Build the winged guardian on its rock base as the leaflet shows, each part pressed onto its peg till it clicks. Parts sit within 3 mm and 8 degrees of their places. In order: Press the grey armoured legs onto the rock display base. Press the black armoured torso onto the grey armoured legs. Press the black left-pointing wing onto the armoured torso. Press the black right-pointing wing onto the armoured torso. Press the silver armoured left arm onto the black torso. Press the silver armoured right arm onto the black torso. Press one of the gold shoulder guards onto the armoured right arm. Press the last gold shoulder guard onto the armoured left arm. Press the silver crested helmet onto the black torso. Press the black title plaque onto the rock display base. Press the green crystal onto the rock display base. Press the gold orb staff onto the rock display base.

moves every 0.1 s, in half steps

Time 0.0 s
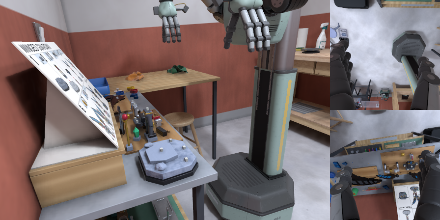C521 R502508485500600500527500404126t500425645i523574647m500574647r477574647e527424557 L551514400500600500474500597126t500576645i523426647m500426647r477426647e625427398

R502498504 L502498504
Li500498499r500498499
Li500490495r500490495
Li500486493r500486493
Li500481489r500481489
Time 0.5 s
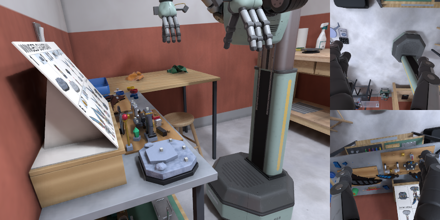C521 R502508485500600500527500404126t500425645i523574647m500574647r477574647e527424557 L551514400500600500474500597126t500576645i523415641m500426647r477415641e625427398

Li500485491r500485491
Li500488492r500488492
Li500491493r500491493
hold
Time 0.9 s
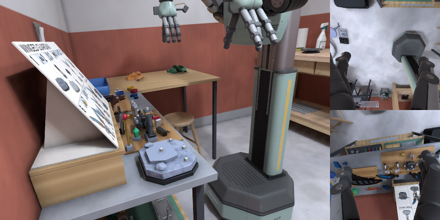C521 R502508485500600500527500404126t500425645i523574647m500574647r477574647e527424557 L551514400500600500474500597126t500576645i523400631m500426647r477400631e625427398

hold
Ri500503499r500503499
Ri500511495r500511495
Ri500520489r500520489
Ri500519489r500519489
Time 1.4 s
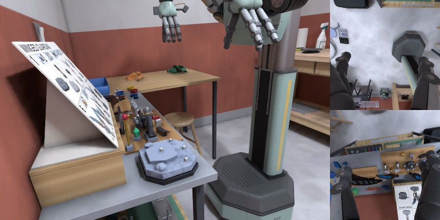C521 R502508485500600500527500404126t500425645i523584642m500574647r477584642e527424557 L551514400500600500474500597126t500576645i523398629m500426647r477398629e625427398

Ri500516489r500516489
Ri500511491r500511491
Ri500507494r500507494
hold
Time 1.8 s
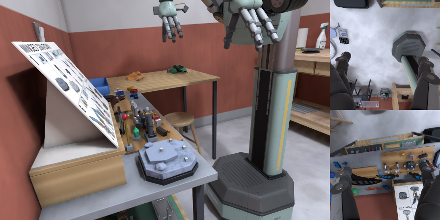C521 R502508485500600500527500404126t500424645i523601630m500574647r477601630e527424557 L551514400500600500474500597126t500576645i523398629m500426647r477398629e625427398

hold
B501503500
B505510502
B511521503
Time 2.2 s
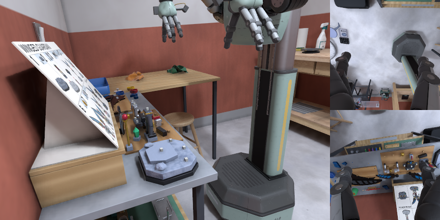C521 R502507484500600500527500404126t500424645i523602629m500574647r477602629e526424555 L551514399500600500474500597126t500576645i523398629m500426647r477398629e625427396

B516531505
B520540506
B524547508
B527553508
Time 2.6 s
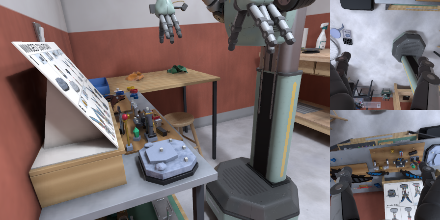C521 R499508463500600500529500404126t500424645i523602629m500574647r477602629e522424535 L549514379500600500472500596126t500576645i523398629m500426647r477398629e623427379

B528556509
B528558509
B529558510
B527554509
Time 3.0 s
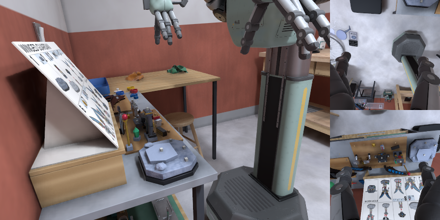C521 R496508432500600500532500405126t500424645i523602629m500574647r477602629e517424504 L549514349500600500469500595126t500576645i523398629m500426647r477398629e623427351

B525550508
B523545507
B519538506
B515530505
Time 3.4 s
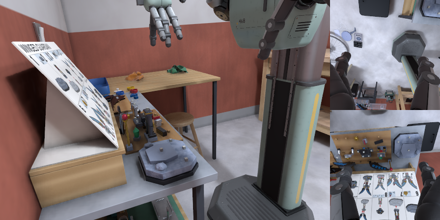C521 R494508407500600500534500406126t500424645i523602629m500574647r477602629e513424481 L548514325500600500467500594126t500576645i523398629m500426647r477398629e622427329

B510519503
B505509502
hold
hold
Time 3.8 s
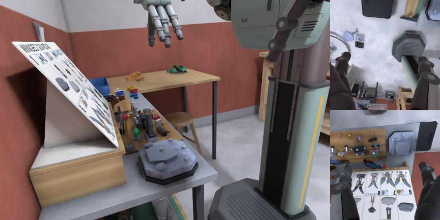C521 R493508400500600500535500406126t500424645i523602629m500574647r477602629e512424475 L549514319500600500467500594126t500576645i523398629m500426647r477398629e622427323

hold
hold
hold
hold
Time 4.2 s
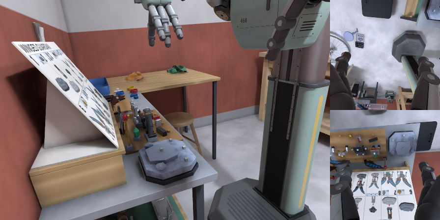C521 R493508401500600500535500406126t500424645i523602629m500574647r477602629e512424474 L549514319500600500467500594126t500576645i523398629m500426647r477398629e622427323

hold
hold
hold
hold
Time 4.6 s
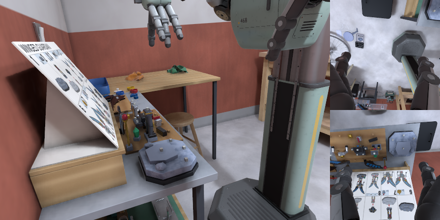C521 R493508401500600500534500406126t500424645i523602629m500574647r477602629e512424474 L549514319500600500467500594126t500576645i523398629m500426647r477398629e622427323

hold
L504498498500498500500
L505496498501494502500
L506494495502492504500
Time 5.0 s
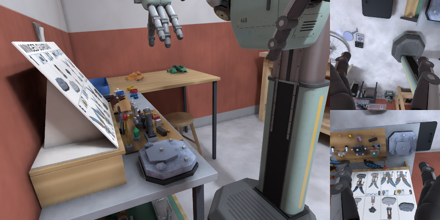C521 R493508400500600500534500406126t500424645i523602629m500574647r477602629e512424474 L549514319499600500465499594126t500576645i523398629m500426647r477398629e623428323

L509494491502490504500e509502500
L510494489502486504500e512500501
L511492486502482504500e515504500
L512492483504480505500e521510497
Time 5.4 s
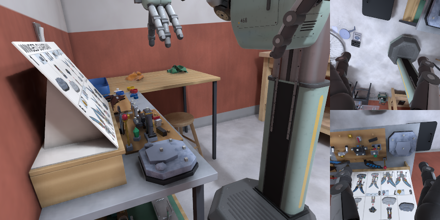C521 R493508401500600500534500406126t500424645i523602629m500574647r477602629e512424474 L551513316496600502455497589126t500576645i523398629m500426647r477398629e627429323

L516492482505478506500e525512497
L518492481506476508500e529516496
L518494481508474507500e529516496
L520496480510472507500e529518496
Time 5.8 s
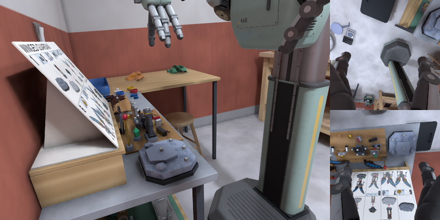C521 R493508401500600500534500406126t500424645i523602629m500574647r477602629e512424474 L554512311490599506440489580126t500576645i523398629m500426647r477398629e634432322

L520498480510470507500e531522495
L518500481510468508500e533526496
L518502481513468509500e533530496
L517504484515468509500
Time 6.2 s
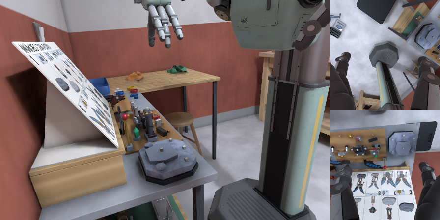C521 R493508401500600500534500406126t500424645i523602629m500574647r477602629e512424474 L557512306481598511425478562126t500576645i523398629m500426647r477398629e642438322

L516508486517466508500
L512510488519466507500
L507512492521468508500
L504514494523468507500e517548488
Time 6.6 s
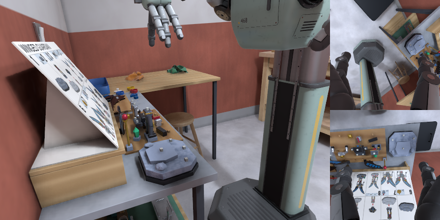C521 R493508401500600500534500406126t500424645i523602629m500574647r477602629e512424474 L560515303471594520414466537126t500576645i523398629m500426647r477398629e649446321

L498516496522468505500e513554485
L494518501522470505500e509552487
L491518504524472504500e503550488
L485518507526474504500e498550486
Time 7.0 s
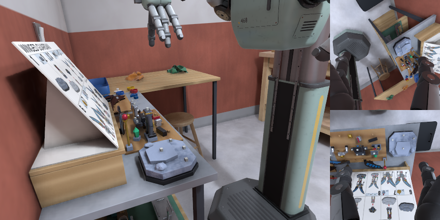C521 R493508401500600500535500406126t500424645i523602629m500574647r477602629e512424474 L558519302462588528410458510126t500576645i523398629m500426647r477398629e652457318

L480518509528476503500e491550484
L475516512527478501500e484548483
L469514514526478499500e479548483
L465510516523480498500e477540484
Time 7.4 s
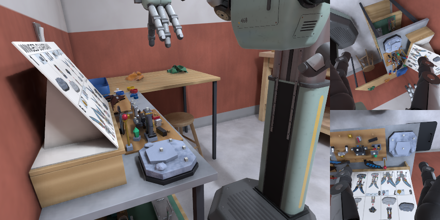C521 R493508401500600500534500406126t500424645i523602629m500574647r477602629e512424474 L552523304454580539411457484126t500576645i523398629m500426647r477398629e649468315

L464508518523484498500e471536485
L463506519523486496500e468530484
L461502520522486495500e464524483
L461500520521486493500e462522484
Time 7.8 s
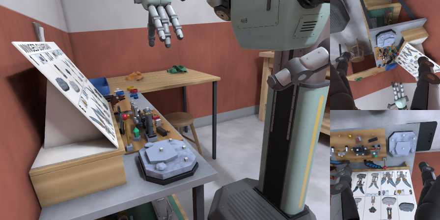C521 R493508401500600500534500406126t500424645i523602629m500574647r477602629e512424474 L544524307452574547413464467126t500576645i523398629m500426647r477398629e643474312

L460494518519486494500e461514487
L462492517516488493500e462510489
L462486517514490492500e457506489
L464486517511490491500e458504490
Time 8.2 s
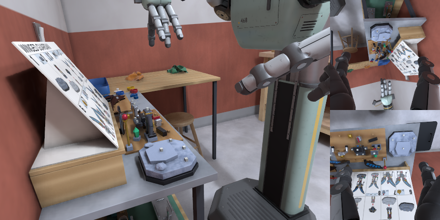C521 R493508401500600500534500406126t500424645i523602629m500574647r477602629e512424474 L535523310451570552414474455126t500576645i523398629m500426647r477398629e636476310

L464482512511490491500e461500491
Re501504493 L467482510511490491500e464488492
L473478508507490490500e468482497
L472474506506488489500e467478495
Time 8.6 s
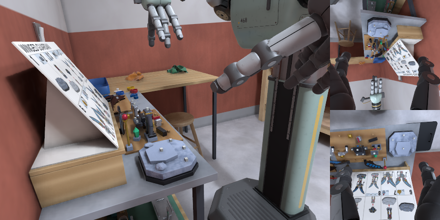C521 R493508401500600500534500406126t500424645i523602629m500574647r477602629e512424474 L528520312453569554417484447126t500576645i523398629m500426647r477398629e628475308

L476474504505490491500e469478499
L479476503505490491500e471482498
L483476501503490492500e474480501
L486476498501490493500e477476502
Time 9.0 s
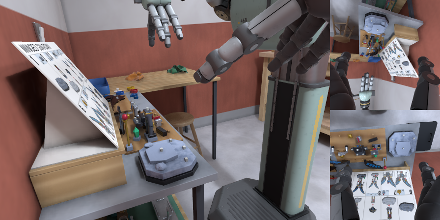C521 R493508401500600500534500406126t500424645i523602629m500574647r477602629e512424474 L523515312453571553420492441126t500576645i523398629m500426647r477398629e623470308

L488474499501490493500e479472503
L490476498501492493500
L492478497499492494500
L494482496499492494500
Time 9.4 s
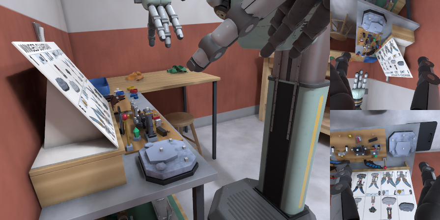C521 R493508401500600500534500406126t500424645i523602629m500574647r477602629e512424474 L520510311454573551424497435126t500576645i523398629m500426647r477398629e620466308

L495482498500492496500e490480502
L497484497501494497500e493478503
L499484498499494498500
L499488498499496498500
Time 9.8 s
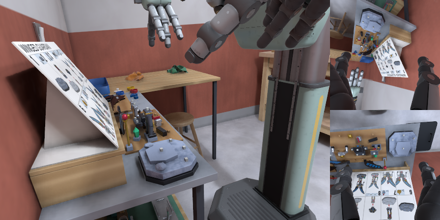C521 R493508401500600500534500406126t500424645i523602629m500574647r477602629e512424474 L519508310453574549427499432126t500576645i523398629m500426647r477398629e620463308

L500492500499498498500
L501496502
hold
L502496504
hold
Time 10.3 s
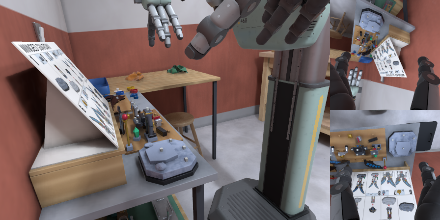C521 R493508401500600500534500406126t500424645i523602629m500574647r477602629e512424474 L519507309454574548428500431126t500576645i523398629m500426647r477398629e619462308

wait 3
L502496505
hold
L502496505
hold
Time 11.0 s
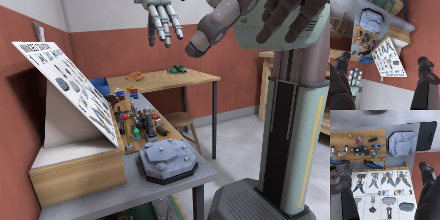C521 R493508401500600500534500406126t500424645i523602629m500574647r477602629e512424474 L519506310454574549428500431126t500576645i523398629m500426647r477398629e619462308

hold
R500498509498498501500t500501500m500499500 L500500509500498500500t500499500m500502500
R498498514498496501500t500505500m500495500 L498502514499496498500t500495500m500505500
R496498524496492502500t500508500m500492500 L496504524498492496500t500492500m500508500
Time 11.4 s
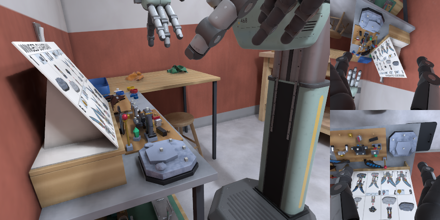C521 R493508402499600499537500407125t500428645i523602629m500570647r477602629e512424476 L518507311453575547429500430124t500572645i523398629m500430647r477398629e620463308

R492498535495488504500t500510500m500491500 L492506536498490496500t500490500m500509500
R488496547492484506500t500510500m500490500 L489512549498486496500t500490500m500510500
R484496556490482507500t500509500m500490500 L484516558498482496500t500491500m500510500
R479496569488478508500t500507499m500489499 L481520570499478494500t500493500m500511500
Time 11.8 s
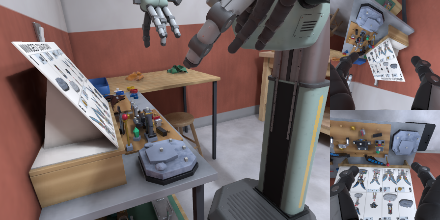C521 R489507412495600493548496412101t500439646i523602629m500557647r477602629e508423489 L515510321451577541438502422100t500561646i523398629m500443647r477398629e622465308

R476496579488472508500t500506499m500489499e490496599 L477522581499476492500t500494500m500511500
R474496584486470508500t500506500m500489500e496498607 L475524586496474491500t500494499m500511500e483488501
R472496588486470508500t500507500m500489500 L473526589497474493500t500493499m500511500e472478502
R473496589486470508500t500508500m500494500 L474526589499474492500t500492499m500511500e459478501
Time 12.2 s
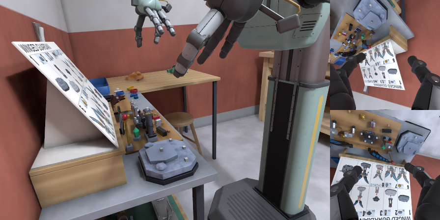C521 R482506430492598481567491426080t500446645i523602629m500544646r477602629e506423513 L509516339450581530454504411080t500554645i523398629m500456647r477398629e620464308

R473496587487470510500t500509500m500495500 L476528588499472492500t500492500m500512500e445472505
R473496585485468511500t500509499 L474528589499472492500t500491500m500505500e430466510
R472496588484468509500t500502500m500499500 L473526589499472492500t500491500m500505500e414464515
R472496588486470508500t500507500i500498502m500483498r500498502 L473526589498472490500t500491500
